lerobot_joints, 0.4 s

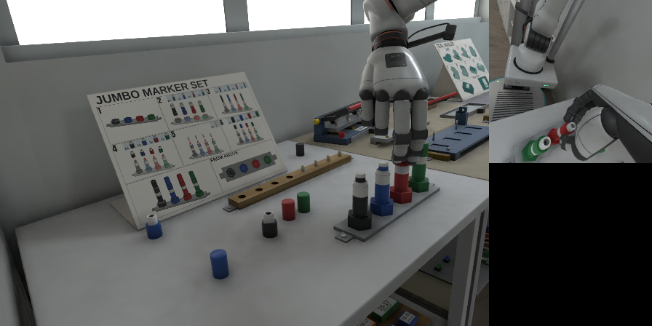R joints 3 17 89 -25 131 170, 489 42 960, 0 0 -100, -76 65 0, 29, tips 22 41 176, 34 92 178, 8 91 178, -14 60 81, -31 58 74. Torso joints 376. Base. Camera 60 553 1167, 87 -37 -32, -42 -90 -10
{"j1.pos": 3.1, "j2.pos": 16.6, "j3.pos": 89.1, "j4.pos": -25.3, "j5.pos": 131.0, "j6.pos": 169.7, "grip.pos": 21, "thumb_x.pos": 21.7, "thumb_y.pos": 41.2, "thumb_z.pos": 176.3, "index_x.pos": 33.5, "index_y.pos": 91.6, "index_z.pos": 178.2, "middle_x.pos": 8.4, "middle_y.pos": 90.8, "middle_z.pos": 177.5, "ring_x.pos": -14.1, "ring_y.pos": 60.1, "ring_z.pos": 81.0, "little_x.pos": -31.3, "little_y.pos": 58.3, "little_z.pos": 73.6, "t1.pos": 376.1, "forward.pos": 0.0, "left.pos": 0.0, "turn_left.pos": 0.0}

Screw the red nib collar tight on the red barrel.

{"j1.pos": 0.1, "j2.pos": 18.5, "j3.pos": 86.0, "j4.pos": -36.3, "j5.pos": 139.3, "j6.pos": 154.5, "grip.pos": 21, "thumb_x.pos": 21.8, "thumb_y.pos": 41.6, "thumb_z.pos": 176.3, "index_x.pos": 33.5, "index_y.pos": 91.6, "index_z.pos": 178.2, "middle_x.pos": 8.4, "middle_y.pos": 91.1, "middle_z.pos": 177.5, "ring_x.pos": -14.1, "ring_y.pos": 55.4, "ring_z.pos": 91.3, "little_x.pos": -29.8, "little_y.pos": 54.5, "little_z.pos": 81.3, "t1.pos": 376.2, "forward.pos": 0.1, "left.pos": 0.1, "turn_left.pos": 0.0}
